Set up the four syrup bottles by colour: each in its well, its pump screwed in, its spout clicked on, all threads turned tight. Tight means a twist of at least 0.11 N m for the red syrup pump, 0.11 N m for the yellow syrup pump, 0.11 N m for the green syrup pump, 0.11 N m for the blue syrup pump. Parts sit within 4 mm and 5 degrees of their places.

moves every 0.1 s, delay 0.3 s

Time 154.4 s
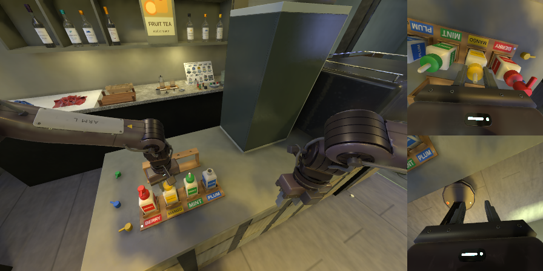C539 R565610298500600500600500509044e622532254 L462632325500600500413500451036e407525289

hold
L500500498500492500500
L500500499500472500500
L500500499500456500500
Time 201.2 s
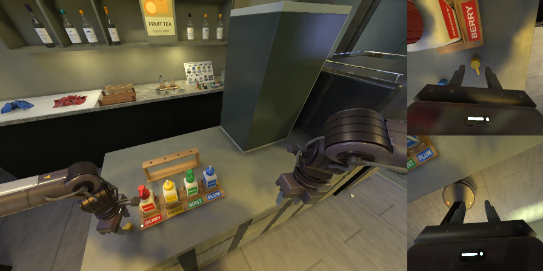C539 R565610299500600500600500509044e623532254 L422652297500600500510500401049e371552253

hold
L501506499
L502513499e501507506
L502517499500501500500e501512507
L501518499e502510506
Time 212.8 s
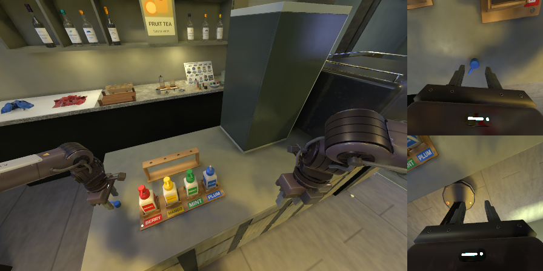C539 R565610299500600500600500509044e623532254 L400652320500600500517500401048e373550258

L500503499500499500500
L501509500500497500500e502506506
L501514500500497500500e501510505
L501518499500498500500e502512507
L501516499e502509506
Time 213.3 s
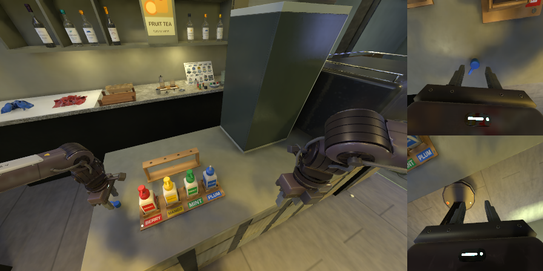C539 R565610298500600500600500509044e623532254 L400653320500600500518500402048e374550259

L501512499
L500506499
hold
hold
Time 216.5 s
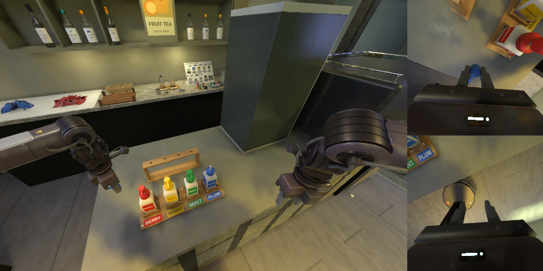C539 R565610299500600500600500509044e623532254 L413628323500600500573500432024e376544262

L549487510500474499500e531480529
L550490510500475499500e535482529
L551493510500477500500e538485528
L551494510500478500500e539491528
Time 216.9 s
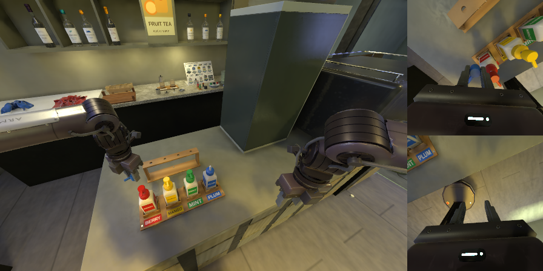C539 R565610298500600500600500509044e622532254 L433617327499600500595500468024e386531273

L551496510500478500500e538496526
L551497510501478499500e542493522
L550497511501478499500e544495520
L549497511500478500500e544502520
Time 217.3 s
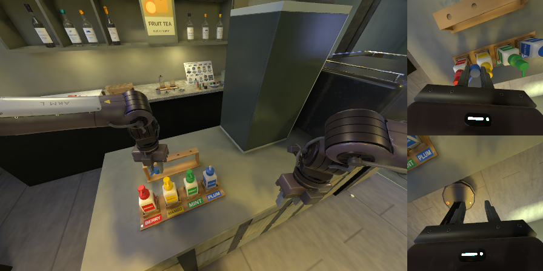C539 R565610298500600500600500509044e622532254 L456614332499600499600501504024e402524285

L550498510500478500500e547502516
L550498510501478500500e550499511
L548498509501478500500e548504510
L544499508500479499500e544510509
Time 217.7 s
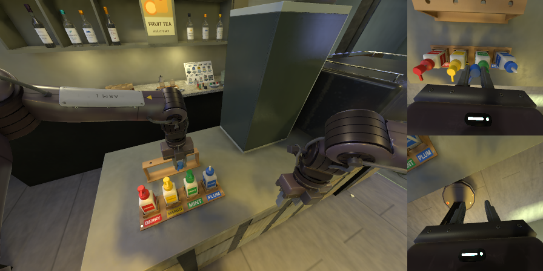C539 R564610298500600500600500509044e622532254 L478613337500600499593501537024e421523294

L533502507500484499500e535510505
L521504504501489500500e526507502
L509503501501494500500e515502500
L501502500e508499499
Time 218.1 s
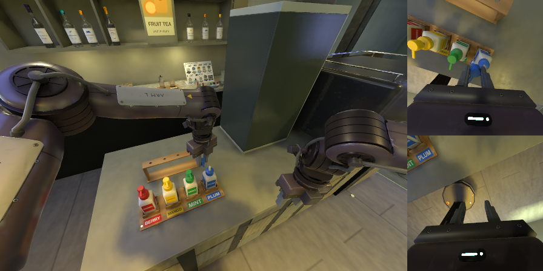C539 R564610298500600500600500509044e622532254 L500613342500600499576501565024e441525299

Le503499499
hold
hold
hold
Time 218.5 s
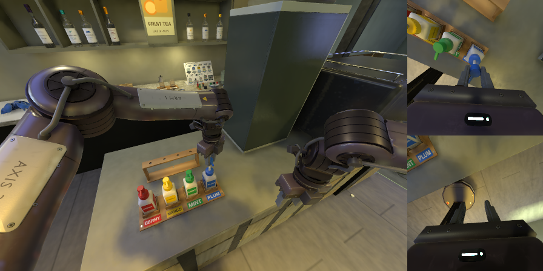C539 R564610298500600500600500509044e622532254 L506614343500600500569500573024e448525299

hold
hold
hold
hold
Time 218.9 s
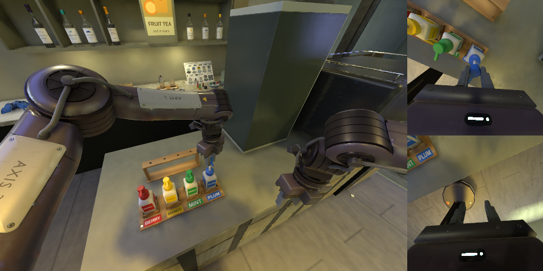C539 R564610298500600500600500509044e622532254 L506615343500600500569500573024e448525298

hold
L497499498
hold
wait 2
L499505498500498500500
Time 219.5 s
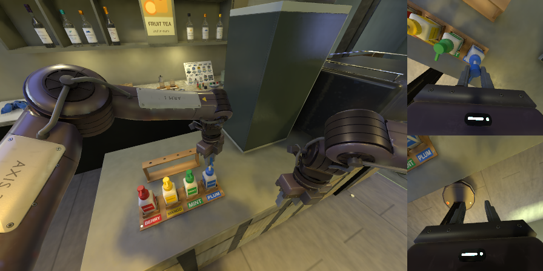C539 R564610298500600500600500509044e622532254 L506614343500600500569500573024e448525298

L499511497500496500500
L499512497500497500500
L498510498
L498507499
L499505499
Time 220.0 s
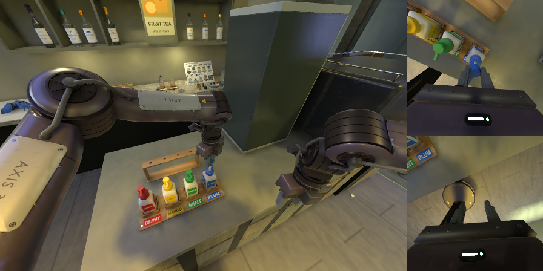C539 R564610298500600500600500509044e622532254 L506617343500600500567500575024e447526299

L499503498
hold
hold
L499499499
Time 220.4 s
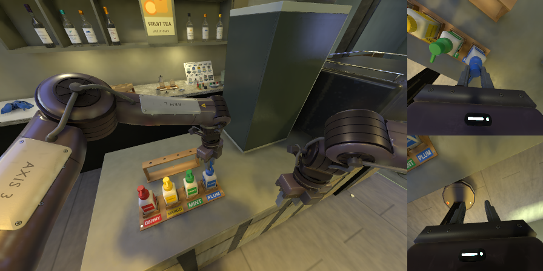C539 R564610298500600500600500509044e622532254 L506620343500600500566500575024e447528300

L499494499
L499489498
L499487498
L498490498
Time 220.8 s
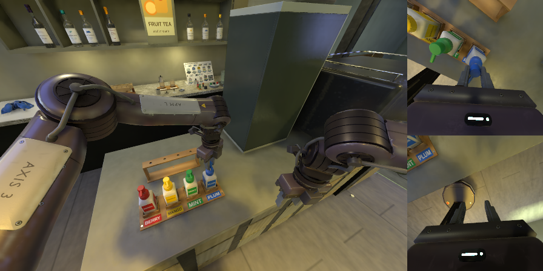C539 R564610298500600500600500509044e622532254 L506620343500600500566500575024e447528300

hold
L499499499
hold
hold
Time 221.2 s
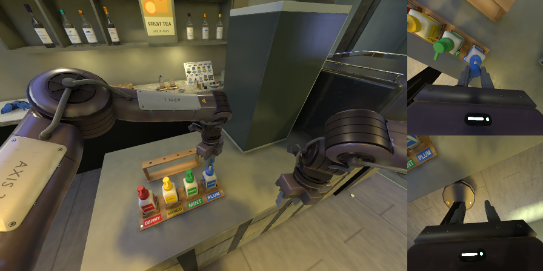C539 R564610298500600500600500509044e622532254 L506616343500600500566500575024e447526299

hold
hold
L499505499
L500512499
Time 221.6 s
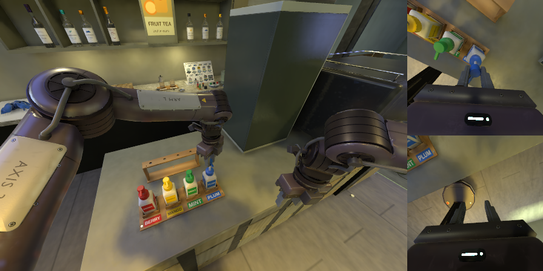C539 R564610298500600500600500509044e622532254 L506616343499600500566500575024e447526299

L500513499
L499509499
L499504499
hold
hold
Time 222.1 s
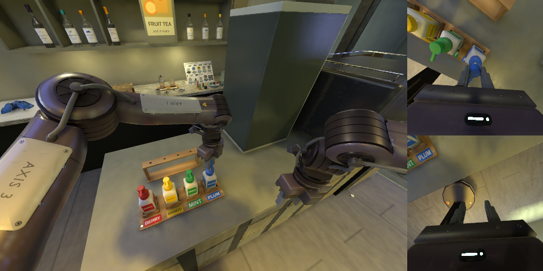C539 R564610298500600500600500509044e622532254 L506620343499600500566500575024e448528300

L499503498
L499507499
L498509499
L499510499
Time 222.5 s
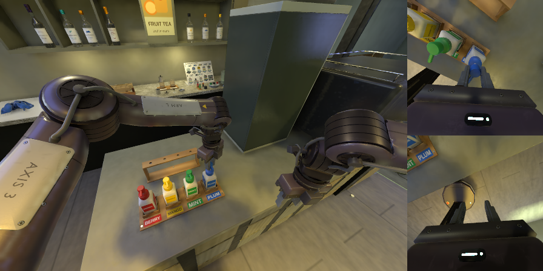C539 R564610298500600500600500509044e622532254 L506621343500600500566500575024e448529300

L498512498
L498515499
L498515499
L498514499500500500500
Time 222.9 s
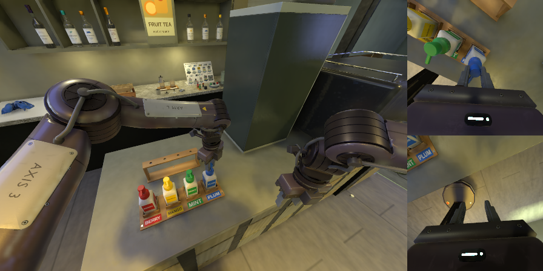C539 R564610299500600500600500509044e622532255 L506623344500600500566500575024e448530302

L498508499
L498502499499500500500e502498499
L498499499
L498497498
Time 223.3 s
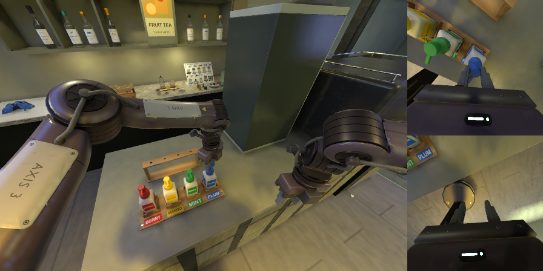C539 R564610299500600500600500509044e622532256 L506623344500600501566499576024e448531302

hold
hold
L499497498
hold
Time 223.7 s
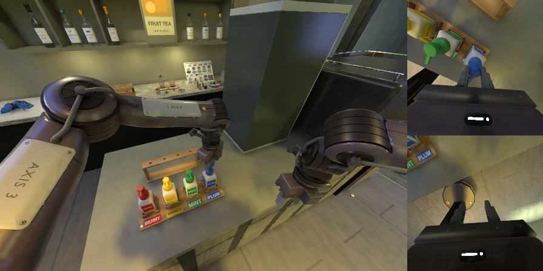C539 R564610298500600500600500509044e622532254 L506623343500600499566500576024e448529300

hold
hold
L498501499
L498503498500500500520
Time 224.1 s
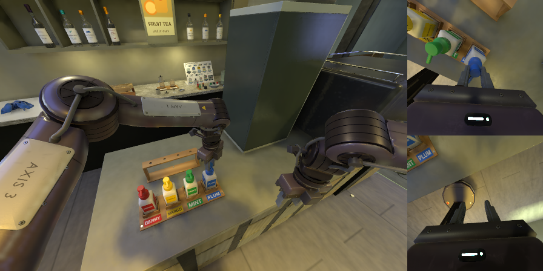C539 R564610298500600500600500509044e622532254 L506622343500600500566500576024e448529300

hold
hold
hold
hold
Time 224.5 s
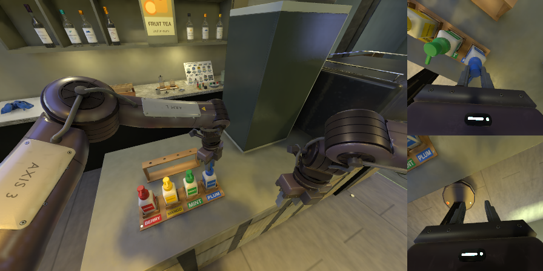C539 R564610298500600500600500509044e622532254 L506623343500600500566500576024e447529300

L499500499
L499498499
L499489498
L499477498500500500540
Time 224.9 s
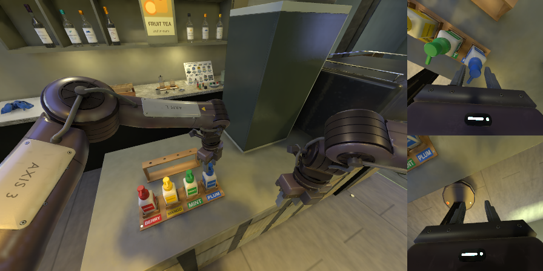C539 R564610298500600500600500509044e622532254 L506623343500600500566500576044e447530300

L501464493500500500540
L505457485500500500532e502474487
L510462472e502471484
L514473461e501479488
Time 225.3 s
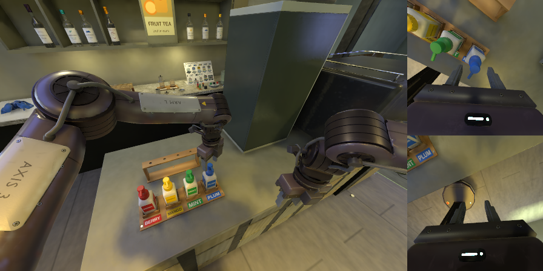C539 R564610298500600500600500509044e622532254 L506616343500600500565500576066e447527299

L513483464500500500500e501488493
L510489473e503491493
L505495484e504493494
L501498493e504495496
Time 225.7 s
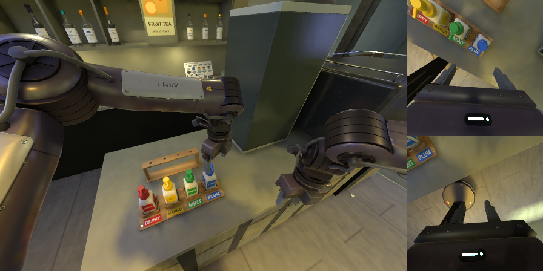C539 R564610298500600500600500509044e622532254 L511602330500600500566500576090e447516294

Le503498499
hold
hold
hold
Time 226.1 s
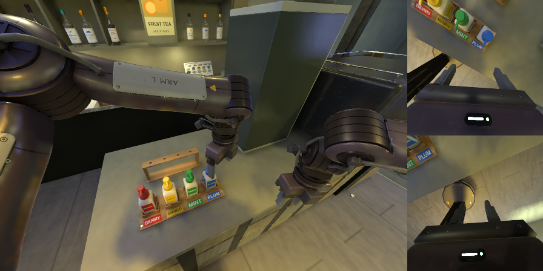C539 R564610298500600500600500509044e622532254 L514600325500600500565500576090e447512291

hold
hold
hold
hold
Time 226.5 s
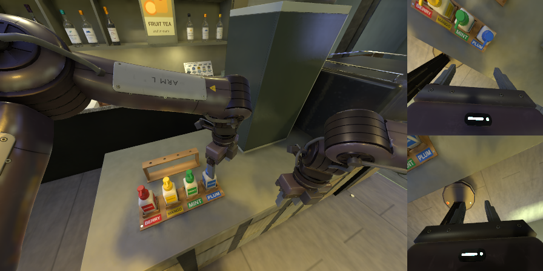C539 R564610298500600500600500509044e622532254 L514600325500600500565500576090e447512291

hold
hold
hold
hold
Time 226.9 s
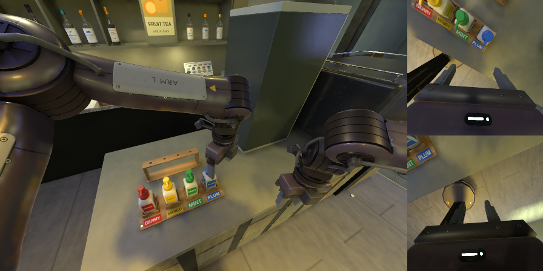C539 R564610298500600500600500509044e622532254 L514600325500600500565500576090e447512291

done
